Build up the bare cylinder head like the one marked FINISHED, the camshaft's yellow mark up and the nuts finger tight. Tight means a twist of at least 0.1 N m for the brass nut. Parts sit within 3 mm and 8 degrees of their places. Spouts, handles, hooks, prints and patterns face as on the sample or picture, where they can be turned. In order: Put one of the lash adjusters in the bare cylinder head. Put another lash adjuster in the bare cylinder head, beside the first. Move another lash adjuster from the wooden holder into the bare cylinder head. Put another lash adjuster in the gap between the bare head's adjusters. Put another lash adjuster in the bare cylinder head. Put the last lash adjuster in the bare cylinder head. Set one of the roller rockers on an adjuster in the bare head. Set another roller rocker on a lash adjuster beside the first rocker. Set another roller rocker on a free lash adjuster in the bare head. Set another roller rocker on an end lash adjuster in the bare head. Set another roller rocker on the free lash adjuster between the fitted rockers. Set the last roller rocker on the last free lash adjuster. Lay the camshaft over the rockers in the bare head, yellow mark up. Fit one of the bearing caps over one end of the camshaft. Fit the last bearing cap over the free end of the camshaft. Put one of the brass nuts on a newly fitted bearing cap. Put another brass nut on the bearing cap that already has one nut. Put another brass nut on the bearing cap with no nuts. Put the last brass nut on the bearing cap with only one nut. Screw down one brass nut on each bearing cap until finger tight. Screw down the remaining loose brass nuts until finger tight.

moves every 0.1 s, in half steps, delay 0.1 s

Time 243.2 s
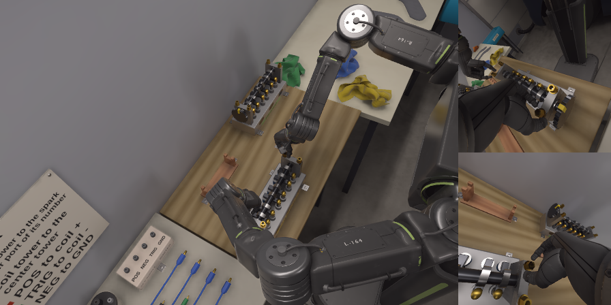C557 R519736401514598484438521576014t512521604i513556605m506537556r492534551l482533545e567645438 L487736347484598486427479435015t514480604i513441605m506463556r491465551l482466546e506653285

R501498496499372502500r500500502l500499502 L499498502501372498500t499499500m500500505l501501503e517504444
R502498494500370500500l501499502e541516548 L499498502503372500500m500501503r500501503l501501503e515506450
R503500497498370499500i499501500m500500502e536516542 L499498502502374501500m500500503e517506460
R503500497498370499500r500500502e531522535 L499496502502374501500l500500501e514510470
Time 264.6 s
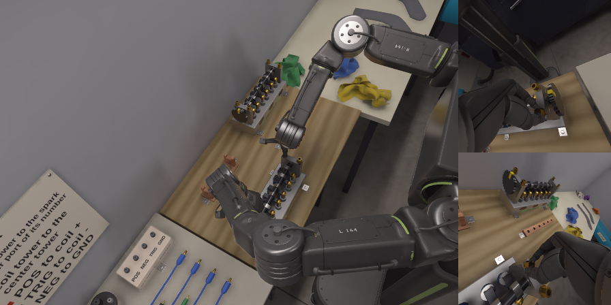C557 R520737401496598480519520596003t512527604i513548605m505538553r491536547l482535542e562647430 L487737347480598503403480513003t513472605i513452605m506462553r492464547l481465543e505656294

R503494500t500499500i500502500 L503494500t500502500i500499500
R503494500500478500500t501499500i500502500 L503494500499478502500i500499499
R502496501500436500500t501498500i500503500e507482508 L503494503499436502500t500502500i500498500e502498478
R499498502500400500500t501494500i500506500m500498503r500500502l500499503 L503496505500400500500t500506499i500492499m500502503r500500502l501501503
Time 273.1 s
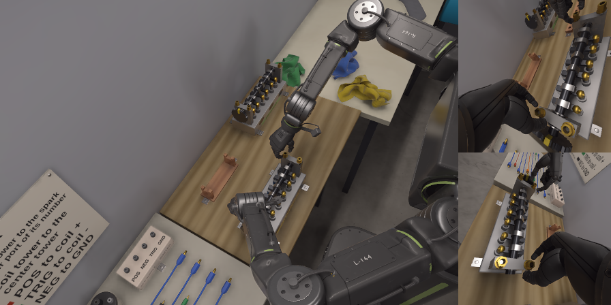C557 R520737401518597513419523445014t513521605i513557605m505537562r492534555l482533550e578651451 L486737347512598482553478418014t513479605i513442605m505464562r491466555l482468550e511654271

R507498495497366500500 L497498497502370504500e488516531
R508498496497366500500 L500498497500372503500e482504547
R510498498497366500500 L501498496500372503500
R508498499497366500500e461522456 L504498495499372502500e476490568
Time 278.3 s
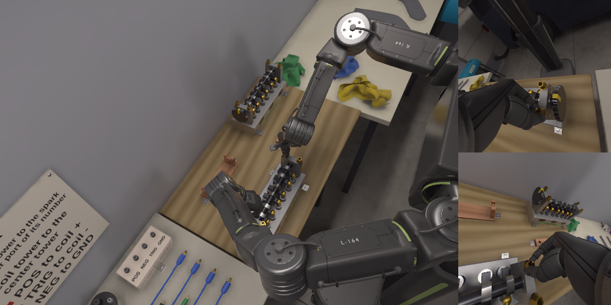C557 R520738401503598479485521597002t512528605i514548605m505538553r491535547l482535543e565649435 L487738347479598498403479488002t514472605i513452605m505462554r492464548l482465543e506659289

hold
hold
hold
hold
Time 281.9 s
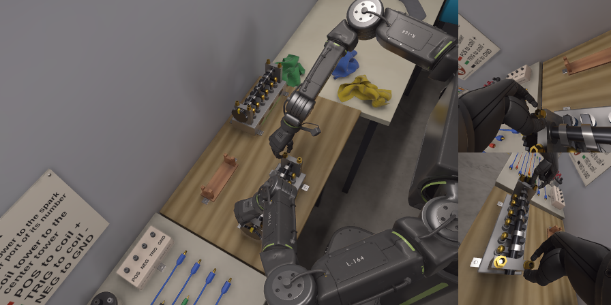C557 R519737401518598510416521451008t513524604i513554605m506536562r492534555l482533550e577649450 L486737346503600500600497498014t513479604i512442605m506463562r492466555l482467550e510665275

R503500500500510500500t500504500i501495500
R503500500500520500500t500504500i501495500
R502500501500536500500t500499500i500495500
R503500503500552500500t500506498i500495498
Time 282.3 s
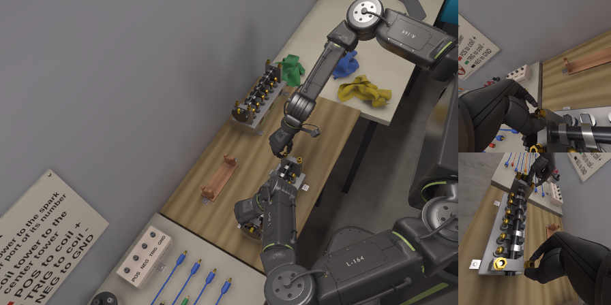C557 R519738401519598509412521457004t512526605i514550606m506536562r492534555l482533550e577649450 L486737346503600500600497498014t513479604i512442605m506463562r492466555l482467550e510665275

R503500503500572500500t502516495i502485494m500500498r500500498l500500499
R505500504500586500500t503526489i504478488m500500497l500500498e492516494
R503500505500596500500t505527488i505476488r500500497
R503500505502598501500m500500497l501500498
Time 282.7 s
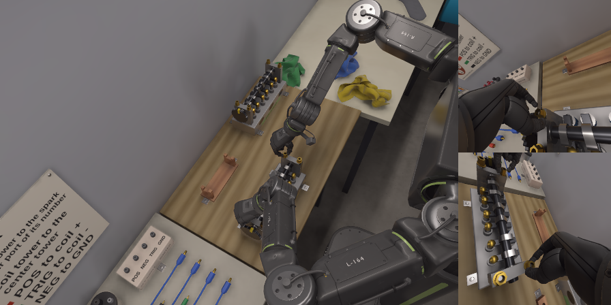C557 R519738401522598500402522497002t511528604i514548605m506537560r492534554l482533548e577651451 L486737346503600500600497498014t513479604i512442605m506463562r492466555l482467550e510665275

R505500504502584501500m500500497r500500498l501500498
R503500503500568500500r500500498
R503500503500554500500m500500497r500500498l500500498e486510486
R504500501500550500500
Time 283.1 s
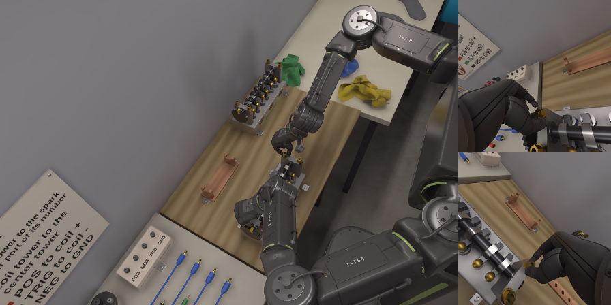C557 R519738401519598490412521543002t512528604i513548605m506537557r492534551l483533546e575655449 L486737346503600500600497498014t513479604i512442605m506463562r492466555l482467550e510665275

R504500501501548498500m500500497r500500498l500500498
R504500501501544498500
R504500501500530500500
Rm500501499r500501498l500501499
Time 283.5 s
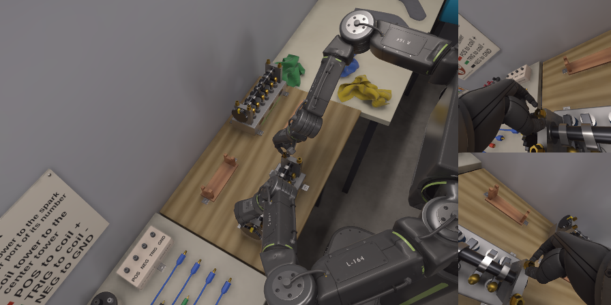C557 R520738401516598486427521566002t512528604i513548605m506537554r492534549l482533544e573656446 L486737346503600500600497498014t513479604i512442605m506463562r492466555l482467550e510665275

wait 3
R503498500t502514495i502487495
R503496500t500499500i500499500
Ri500501500
R503494500500494500500t500499500i500502500
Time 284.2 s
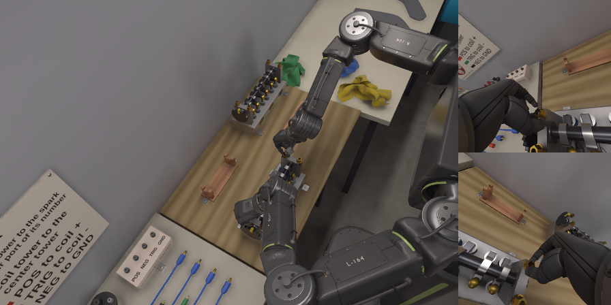C557 R520738401515598486430521568003t512527604i513549605m506538553r492535548l482534543e572657446 L486737346503600500600497498014t513479604i512442605m506463562r492466555l482467550e510665275

R503494500502458501500t500499500i500502500e508484506
R501496498502418504500t501498500i500502500
R503498497502390507500t501494500i500506500m500499503r500499503l500500501e529474528
R503498497502378510500t501495500l501498503 Le498496506
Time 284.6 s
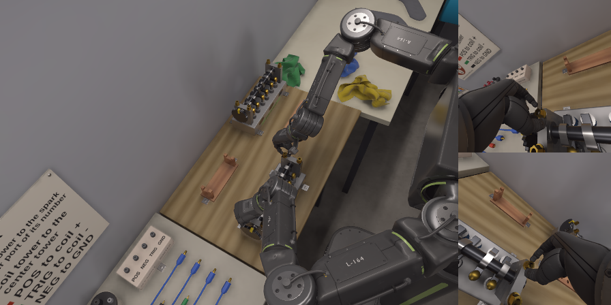C557 R519737401517598490417520552007t512525605i513551606m506538553r492535548l482534543e574655447 L486737346503600500600497498014t513479604i512442605m506463562r492466555l482467550e510665275

R504498495500374510500t500497500i499505500m500499506l500499504
R505498497498374512500m499500505r500500505e530482527
R505500497495384509500m499500505l500499502
R504498498495398509500l501499502e504474501
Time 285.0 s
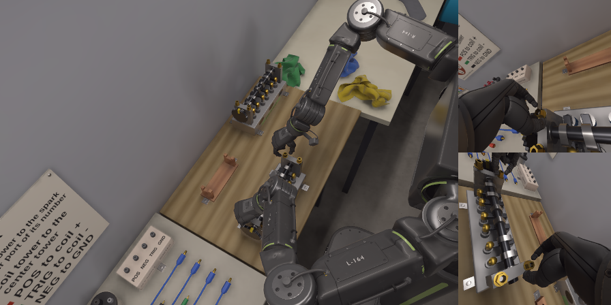C557 R520737401515599503403515483014t512521605i513557605m506536559r492533551l482533547e579650452 L486737346503600500600497499014t513479604i512442605m506463562r492466555l482467550e510664275

R501496498494408508500m500500502l500500501e505498504
R500496497494412508500r500500501l500500501e522558523
R501498498492410507500l500500501
R506500502491400505500
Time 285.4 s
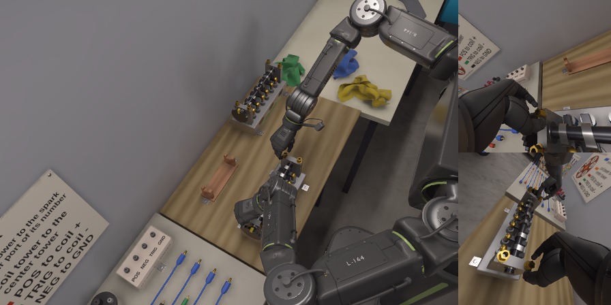C557 R520737400508599507428511432014t512521605i512558606m505536562r492534555l482533549e580650453 L486737346503600500600497498014t513479604i512442605m506463562r492466555l482467550e510664275

R507500503489388504500
R507498501488398506500m500500501l500501501
R505496497491432505500
hold
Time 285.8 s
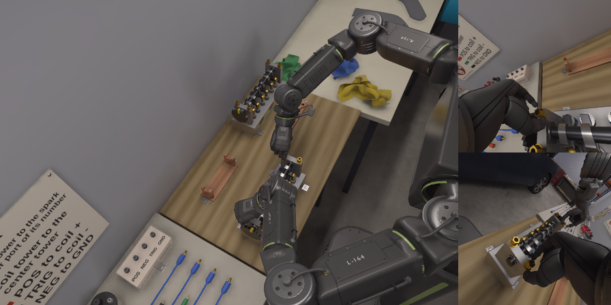C557 R520737401502600505479505402014t512521605i512558606m505536562r492533555l482532550e582666454 L486737347503600500600497498014t513479604i512442605m506463562r492466555l482467550e510664275

hold
R503500500500498500500
hold
hold
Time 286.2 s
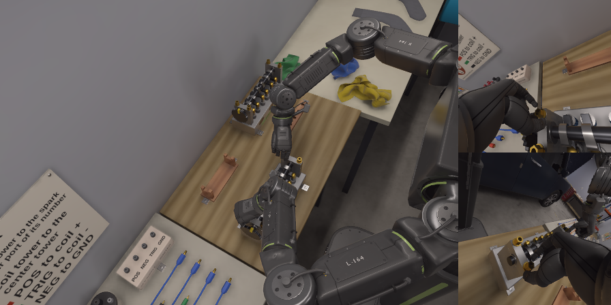C557 R520737401500600503493503400014t512521605i512558606m505536562r492533555l482533550e582668453 L486737346503600500600497498014t513479604i512442605m506463562r492466555l482467550e510664275

R500502500t500503500i500497500 L501502498t500499500i500502500
R500504500503500500500t500505500i500494500 L501504498t500496500i500505500
R501504498t500505500
R503502500t500505500i501494500 L503502500i501505500
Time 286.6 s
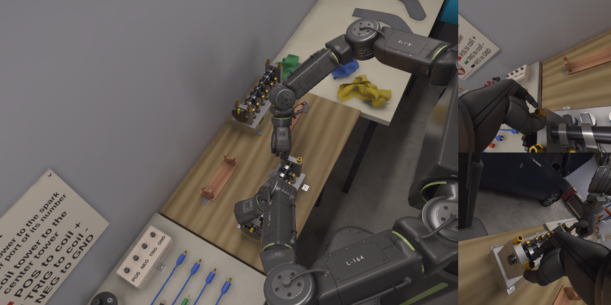C557 R520738401501600503493503400009t512524605i513554606m505536562r492533555l482533550e581668453 L486738346503600500600497498011t513477604i512445605m506463562r492466555l482467550e510664275

Rt500505500i501494500 L503500500t500497500i501505500
R503500500500502500500t500505500i501494500 L503500500500502500500t500497500i501505500
R503498500500514500500t500499500e500492503 L503498500500514500500i500505500
R503500500500526500500t502517494i503483493m500500499r500500499l500500499 L502498501500526500500t500497500i500505500
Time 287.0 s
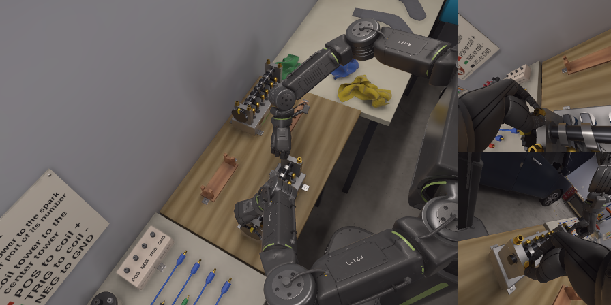C557 R520738401501600504492504400004t512527605i513550606m505536563r492533555l482533550e581668453 L486738346503600500600497498005t513474604i514450605m506463562r492466555l482467550e510665275

R502500501502534501500t504532483i506469481m500500497r500500498l500500498 L502498501500534500500t500493498i501508497
R502500501500538503500t507543472i509461469r500500497l501500498 L503498500500538500500t503476490i505524488m500500498r500500498l500500499
R502498501499538502500i508462470m500500497l501500498 L504498501500538500500t505462478i508535475m500500497l501500498
R500498503499538502500m500500497r500500498l501500498 L503498503500538500500t505460474i509537471r500500497
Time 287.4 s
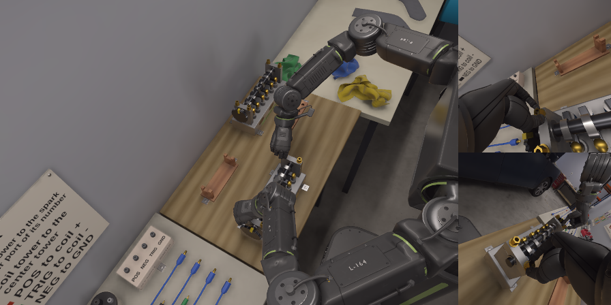C557 R520738400501600504472504404000t510529604i514547605m505536560r492533553l482533548e583666455 L486738346503600499597497478002t513472604i513452605m506463561r492466555l482467549e511664272

R500498503500530500500t510541472r500500498 L503498503500530500500t505460475i509538471m500500497l501499498
R499498502500522500500t511540473m500500497r500500498l500500498e499482502 L502498501500522500500m500500497r500500498l501500498
R499498502500514500500 L502498501500514500500r500500498l500500498
R499498502502510501500i509461471m500500497r500500498l500500498 L500498500500510500500m500500497r500500498l500500498
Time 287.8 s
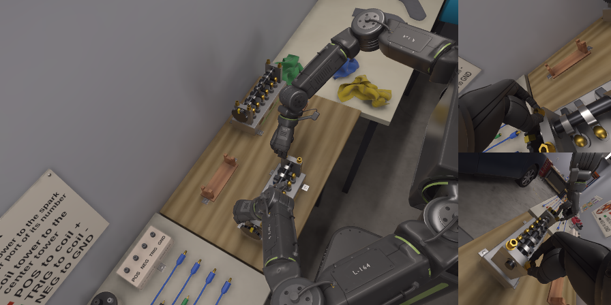C557 R520738401502600503456504410000t508530603i515548605m505536557r492533551l482533546e585664456 L486738346503600498592497462001t511471604i514452605m506463558r492466552l483467547e512663269

R499498502502508501500 L500498500501508498500
R499498502502506501500 L500498500500506500500t509461475m500500498r500500498l500500498
R499498502500506500500t513540473m500501498r499501498l500501498 L500498500500506500500i509538471m500500498r500500498l500499498
R499498502500506500500 L500498500500506500500
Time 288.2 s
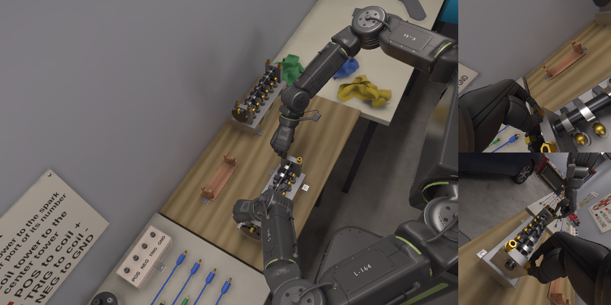C557 R520738401502600503452504412000t508530603i514548605m505536554r492533549l482533545e585662456 L486738347503600498590497457000t510471604i514452605m506463555r492466550l482467545e513663268

L500498500500506500500
R499498502502504501500 Lt509461474m500499498r499499499l500499499e497490503
R499498502502504501500 L503498500500504500500
Rt513540472i509462471r500501500l500501499
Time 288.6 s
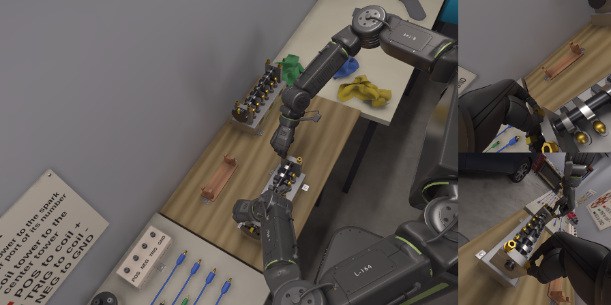C557 R520738401502600503449504414000t509530604i514548605m505537553r491534548l482534543e585661457 L486738347503600498589497454001t511471604i514452605m506462553r492466548l482466543e513662267

hold
L500498500500502500500r500499499
R500498500
Rt510540473i510461471r500501499
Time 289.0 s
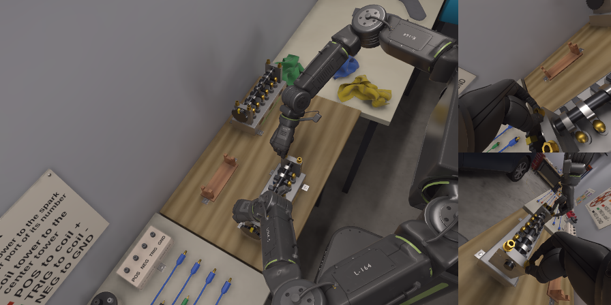C557 R519738401502600503448504414000t514530604i514548605m505537553r491535547l482535542e585661457 L486738347503600498588497453001t511471603i514452605m506462552r491465547l482465543e513661267

hold
Rt504539474
hold
Rt498537475
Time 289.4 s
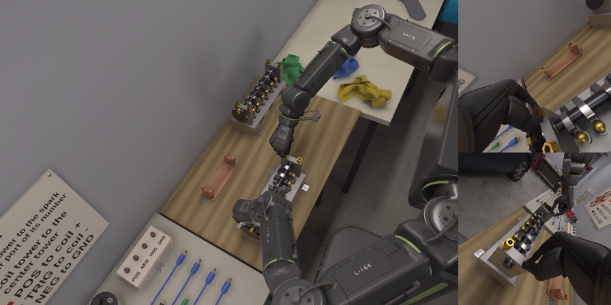C557 R519738402502600503448504414000t523532603i513548605m505537553r492536547l482535542e585661457 L486738347503600498588497453001t511471604i514453605m506462552r491465547l482465543e513661267

Rt498521491i505477489 L502498501500508500500
Rt500499500i500499500 L502498501500524500500
R504496495i500501500 L502498501500538500500t510461474i509537472r500499500
R505494497t500499500i500502500 L502498501500546500500
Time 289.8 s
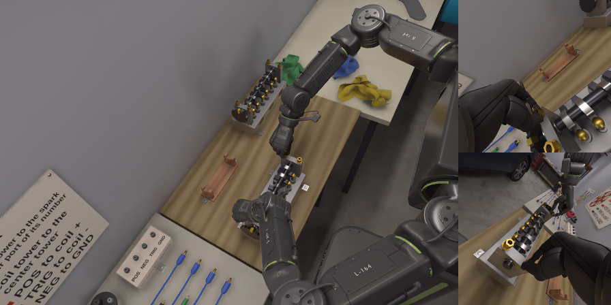C557 R519738401502600503448504414001t523530604i513549605m505537553r492536547l482535542e585661457 L486738347503600498584497446001t511471604i514452605m506462552r491465547l482465543e513661267

R504490498t500499499i500502499 L502498501500548500500
R503488500500502500500t500499499i500502499 L502498501500548500500
R503484500t495492500i499508500m500500503r500500502l500498502 L503498503500542500500
R504482501t491491501i499507501m500499503r500499503l500498504 L503498503500530500500
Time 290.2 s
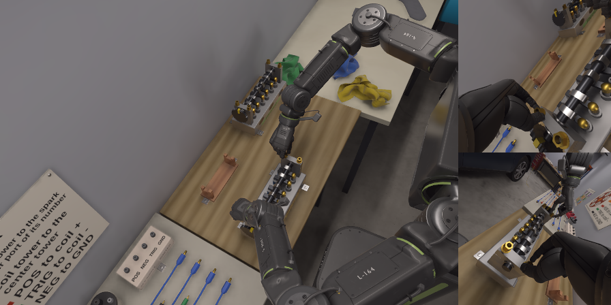C557 R519736401502600503448504415004t523528603i513552605m505537553r492536547l482535542e585660457 L486738346502600497566496425001t516471604i513452605m506462552r492464547l482465543e514659265

R504484501t491493501m500499507r500498506 L503498503500520500500
Rt494498501i500501500l501499505 L505498504500512500500
L505498504500510500500t503462475i510538472
R504498501m500501503r500500502l501500503 L505498504500508500500
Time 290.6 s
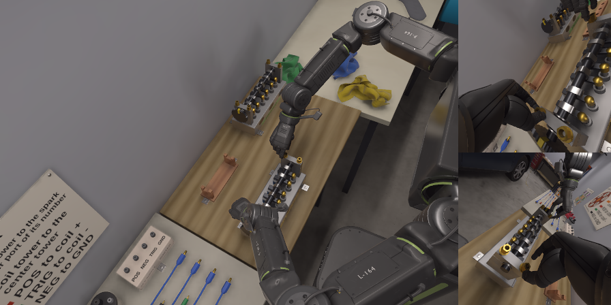C557 R519734401502600503448504415014t514520605i512558605m505536559r492534552l482533547e585658457 L486738346502600497556497417001t518471604i513452605m506462552r492464547l482465543e514657264

R504498501m500500502r500500502 L505498504500506500500
Rm500500502l500500501 L505498504500506500500
Rr500500502l500500501
Rr500500501 L505498504500504500500e500504500
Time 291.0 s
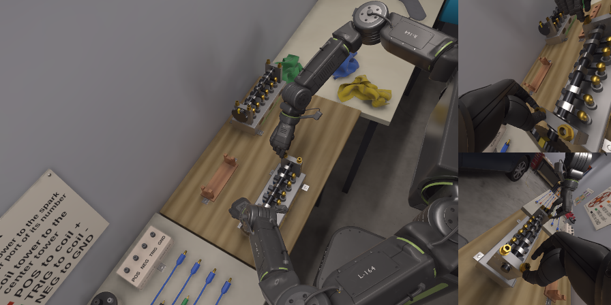C557 R519734401502600503448504415013t513521605i513558605m505536562r492534555l482533550e585658457 L486738346501600497553497415001t517471604i513452605m506462552r492464547l482465543e514657264

L505498504498504499500t501462475i509538471e499504502
hold
L505498504500502500500
L505498504500502500500
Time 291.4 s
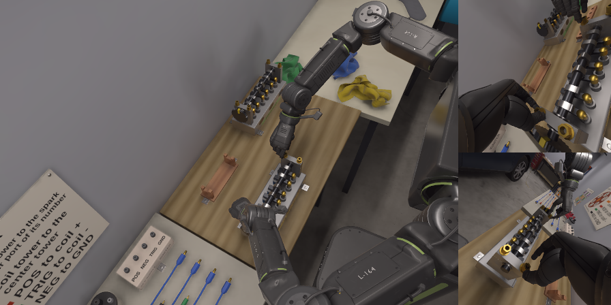C557 R519734401502600503448504415013t513521605i513558605m505536562r492534555l482533550e585658457 L486738346502600497551496414001t516471604i513452605m506462552r492464547l482465543e514657264

hold
hold
hold
L505498504500502500500
L505498504500504500500
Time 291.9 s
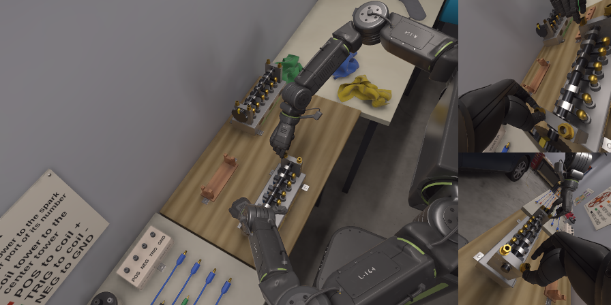C557 R519734401502600503448504415013t513521605i513558605m505536562r492534555l482533550e585658457 L486738346501600497550497413001t516471604i513452605m506462552r492464547l482465543e514657264

L503498503500508500500
L503498503500510500500
L505498504500510500500t501462475i509539470
L505498504498508499500
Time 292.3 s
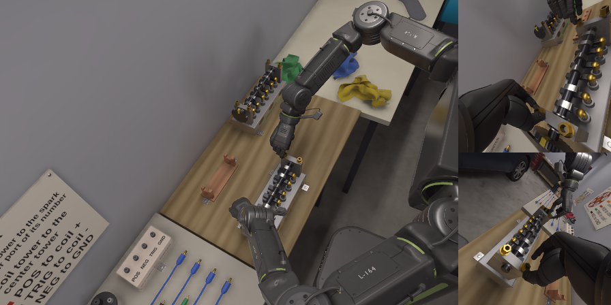C557 R519734401502600503448504415013t513521605i513558605m505536562r492534555l482533550e585658457 L486738346501600497546497411001t516471604i513452605m506462552r492464547l482465543e514657264

L505498504498508499500
L503498503e498502506
L503498503500506500500e500506500
L502498501500506500500e501510498
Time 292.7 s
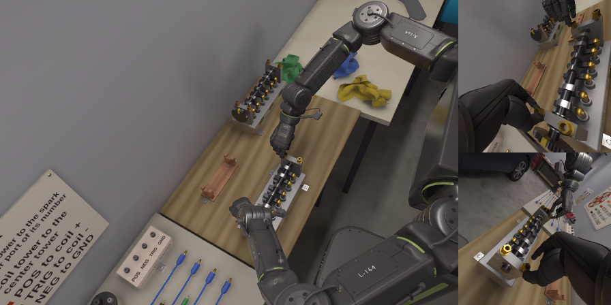C557 R520734401502600503448504415013t513521605i513558605m505536562r492534555l482533550e585658457 L486738347502600497542497409001t512471603i514452605m506462552r492464547l482465543e514656265

L502498501499506502500
hold
L499498502499504502500
Lt510463476
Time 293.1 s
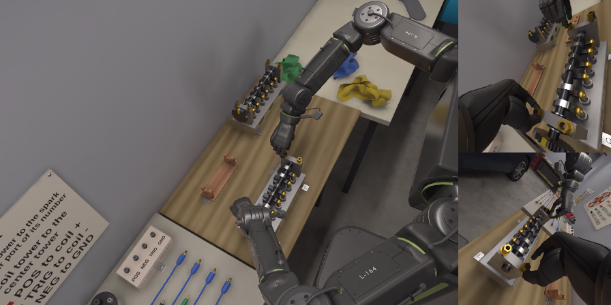C557 R520734401502600503448504415013t513521605i513558605m505536562r492534555l482533550e585659457 L486738347501600497539497408000t508470603i514452605m506462552r492464547l482465543e514658264

hold
L500498500498502499500
hold
Lt511462476
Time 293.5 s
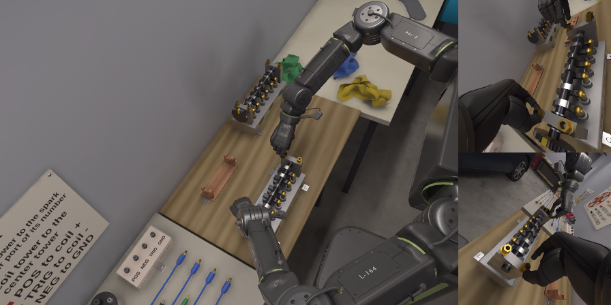C557 R520734401502600503448504415013t513521605i513558605m505536562r492534555l482533550e585659457 L486738347501600497537497407000t508470603i514452605m506462552r492464547l482465543e514658264

hold
hold
R503498500500466500500 L500496500t505478491i503523489
R503500500500434500500 Lt499500500i500501500
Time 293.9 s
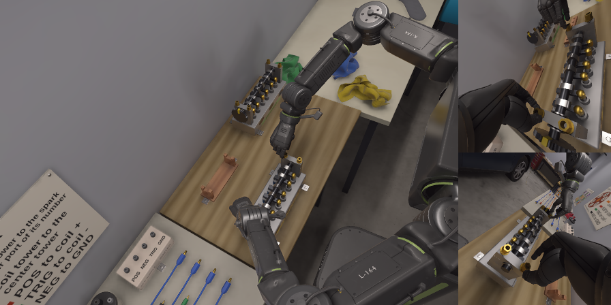C557 R520734401502600503448504415013t513521605i513558605m505536562r492534555l482533550e585659457 L486738347501600497537497407001t509470603i514452605m506462552r492464547l482465543e514657264

R504500498500412500500e473548473 L502494501t500501500i500499500
R504500498498410499500 L502492501t500501499i500498499
R503504497498434499500 L503490500t500500499i500498499
R503510497 L503486500t500501499i500497500
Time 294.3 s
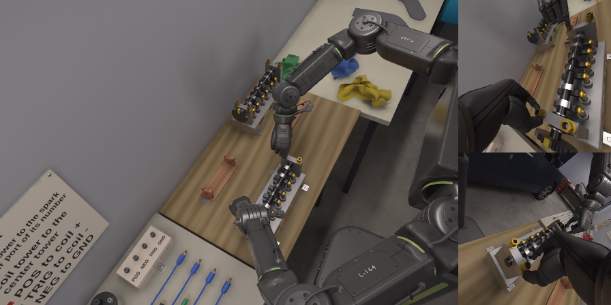C557 R520734401501600504488504401013t513521605i513558605m505536562r492534555l482533550e582665454 L486737347501600497537496407005t509474604i515451605m506462552r492464547l482465543e514657264

R503514500 L504482501t501506500i499492500m500501504r500502502l500500502
R504514501 L504482501500494500500t503506501i499493501m500502506r500502503l500501502
Re500508497 L506488499498460499500m500501507r500502505l500502505e507522488
Re497498497 L504494498498422499500t502501501i499498500m500500505r500501504l500501503
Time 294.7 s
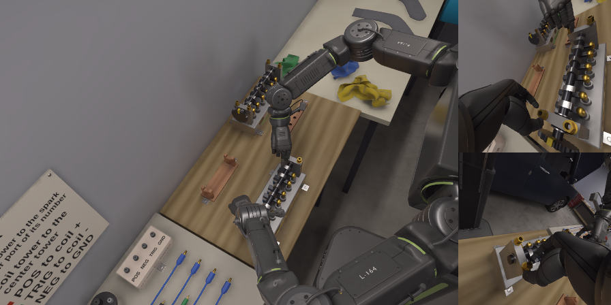C557 R520737401501600504504504400013t513521605i513558605m505536562r492534555l482533550e580668451 L486735347501600497538496407012t510478603i514444605m506463556r492465549l482465544e514656264

L501496498499392502500i499500500m499500504
L497494500502380504500r500500502l500500501
L499500502503404505500t501500500r500500502l500500501
L500508503502444504500m500500501
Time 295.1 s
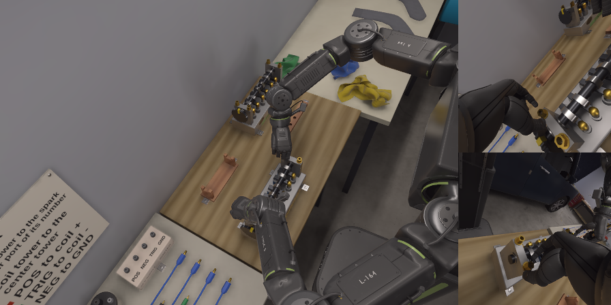C557 R520737400501600504504504400013t513521605i513558605m505536562r492534555l482533550e579668451 L486735346504600497579495439013t512479604i513442605m505464561r492466553l482467547e515662264

L503514503r500500502l501500501
L503514500l501500501
L503510500l500500501
Ll500500501
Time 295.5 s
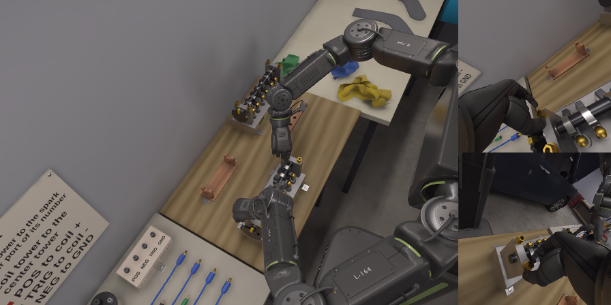C557 R520737401501600504503504400013t513521605i513558605m505536562r492534555l482533550e579668451 L486736347503600499592497461014t513479604i513442605m505464562r492467555l482467548e514665267

L503500500l500500501
hold
hold
R503502500499506502500t499505500i500496500 L503502500t500496500i500504500
R503504500499510502500t499506500i500495500 L503504500500498500500i500505500
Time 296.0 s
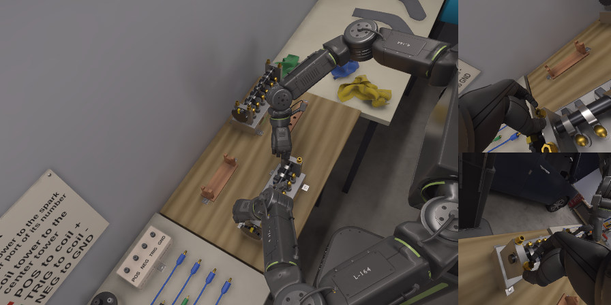C557 R520737401501600504503504400013t513521605i513558605m505536562r492534555l482533550e579668451 L486737346503600498592496460014t513479604i513442605m505464562r492466555l482467550e514665267

R503504503499510502500 Lt500496500i500505500
Rt500506500i500495500 L503500500t500496500i500505500
Rt500501499i500495500 Li500505500
R503498500499502502500i500495500 L503498500500502500500t500497500i501505500
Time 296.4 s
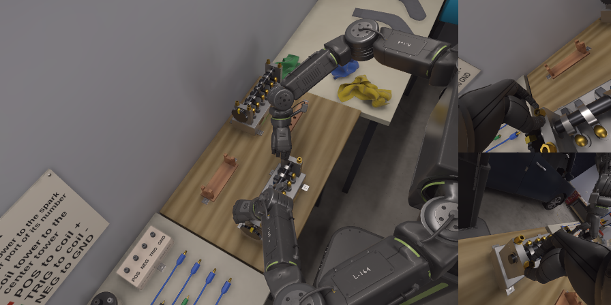C557 R520738401500600503499503400005t512527605i513553605m505536562r492534555l482533550e580668452 L486738346503600499592496461007t513475604i513447606m505464562r492466555l482467550e513666267

R501498498500512500500t500501500i500497500 L503498500500514500500t500501500i501506500
R501498498500526500500t502519494i503484494m500500499r500500499l500500499 L503498500500526500500t500493498i501508497
R502500501502534501500t505534483i507470482m500500497r500500497l500500498 L504498501502534501500t502476490i504524488m500500498r500500498l500500499
R502500501500538503500t507543472i509462471l501500498e516486515 L504500501502538501500t505462479i508535475m500500497l501500498
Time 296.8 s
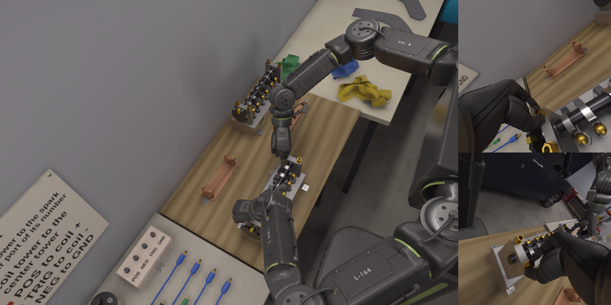C557 R520738401500600503492503400003t512528605i513549606m505536562r492534555l482533550e581668453 L486738346503600498589496455004t513474604i513451606m505464562r492466555l482467550e514665266

R502498501499538502500m500500497l501500498 L504498501500538500500t506460474i509538470r500500497
R502498501500538500500t508542472m500500497r500500498l501500498 L503498503500538500500t506460474i509538470m500500497l501500498e500484497
R502498501500530500500r500500498 L503498503500530500500m500500497r500500498l500500498
R502498501500522500500m500500497r500500498l500500498 L503498503500522500500t505462475r500500498
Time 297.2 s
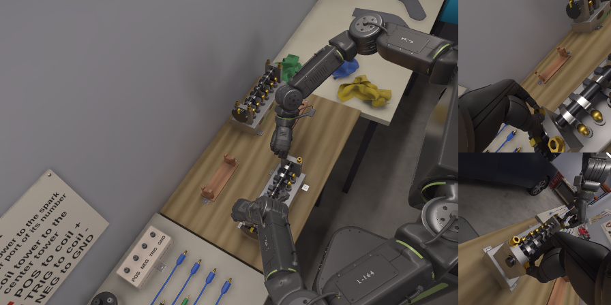C557 R520738401501600503470503405000t510530604i514548605m506537558r492534552l483533547e584665456 L486738346503600498577497437000t514471604i513452605m505464559r492467553l483467548e515664264

R500498500500514500500 L503498503500514500500i510539470m500500497r500500498l500500498
R499498502500510500500t511541472m500500497r500500498l500500498 L503498503500510500500
R499498502500508500500 L503498503500508500500i510540470m500500497r500500498l500499498
R500498503499506502500 L503498503500508500500
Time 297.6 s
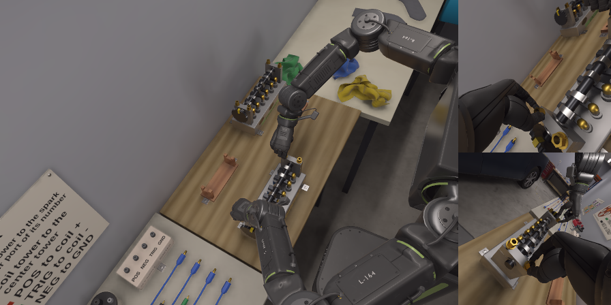C557 R520738401501600503460504409000t509530604i514548605m506537555r492533550l482533546e585664456 L486738346502600497570497428000t515470603i513451605m505463556r492467551l482467545e515662263

R500498503499506502500t512541472i508464473m500501498r500501498l500501499
R500498503502506501500 L502498504500506500500t503463476m500499499r500499498l500499499
R499498502502504501500
R499498502500504500500 L503498503500506500500
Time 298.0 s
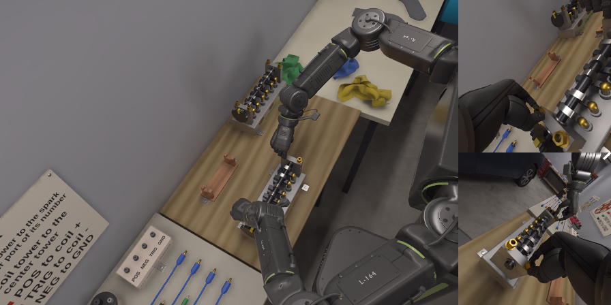C557 R520738401501600503456503410000t508530604i514548605m506537553r492534548l482534544e585663457 L486738346502600498567497426000t516470603i513451605m505463554r492466549l482466544e515662263

Rt513541472r499501499l500501499
R499498502500504500500
Lt502463476i510540469m500500499r500499499l500500499
L502498504498502499500
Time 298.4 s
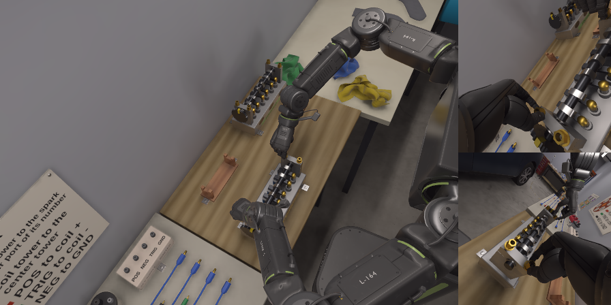C557 R520738401502600503454503411000t509530604i514548605m506538553r491535547l482535543e585663457 L486738346501600498565497424001t516470603i513451605m505462553r492466548l482465543e515662263

R502498501t513541471r500501500
hold
hold
L503498503500504500500
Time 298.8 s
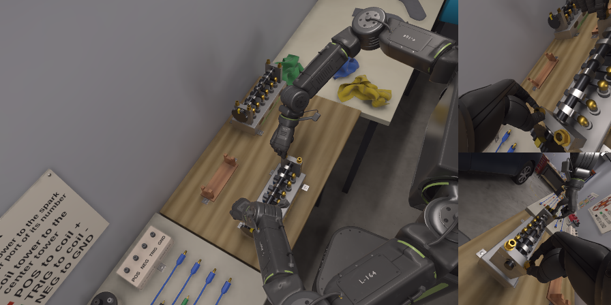C557 R520738401501600503453503412000t510530604i514548605m506538553r491536547l482535543e585663457 L486738346502600497564496424001t515470603i513451605m505462552r492465547l482465543e515662263

R500498500500502500500 L503496503500508500500
R500498500500504500500 L503496503501508498500
L503498503500508500500
Rt507541471i509464474 L503498503500508500500
